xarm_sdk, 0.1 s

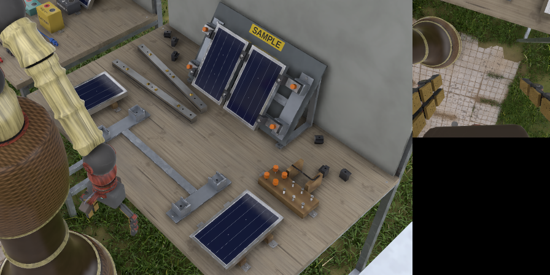R -58 -502 171, 0 0 -100, 0 -100 0, 132. Base. Camera -705 -1176 1475, 60 34 -73, 49 -87 0
arm.set_servo_cartesian([-57.8, -501.9, 171.3, -179.8, 0.0, 0.0])
arm.set_gripper_position(850)
base.move(0.0, 0.0, 0.0)

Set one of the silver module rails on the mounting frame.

arm.set_servo_cartesian([-57.2, -502.5, 152.8, -179.9, 0.0, 0.0])
